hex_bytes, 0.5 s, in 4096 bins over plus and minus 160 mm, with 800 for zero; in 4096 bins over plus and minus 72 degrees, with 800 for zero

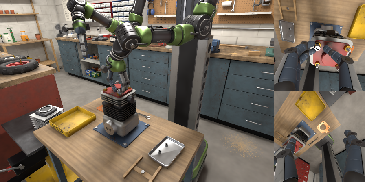R -282 164 834, 0 100 0, -28 0 96, 126, tips 0 -75 146, 12 74 147, -12 74 147. L -93 296 628, 0 100 -3, -81 2 59, 20, tips 0 19 145, 12 -19 146, -12 -16 146. Base. Camera 549, -2 44 90, 100 4 0

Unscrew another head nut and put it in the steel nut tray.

8008008008008008000008008008008008008008008008007DD8007F87D281CBCADA18007FE7F48008137F6800800800800800800
